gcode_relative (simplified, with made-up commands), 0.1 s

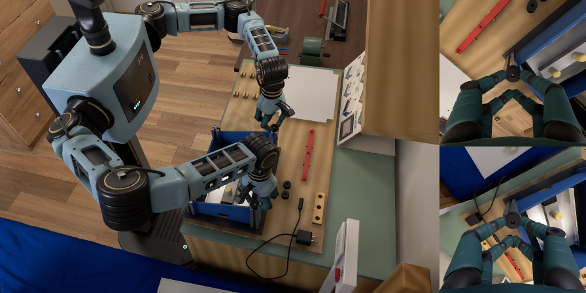R 500 -172 959, 0 0 -100, -91 41 0, 17, tips 18 -16 130, 19 17 130, -19 4 130, -19 -5 130. L 480 103 959, 0 0 -100, -64 -77 0, 17, tips 19 17 130, 19 -16 130, -19 -5 130, -19 5 130. Base. Camera 588 -615 1793, -23 56 -79, 96 27 -9

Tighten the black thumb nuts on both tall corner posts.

T1 G91 G1 X1.0 Y-0.4 Z-0.1 A-0.2 B-0.1 C-3.2 S1.6
T2 G91 G1 X1.5 Y0.3 Z0.0 A0.0 B0.0 C-3.2 S1.7
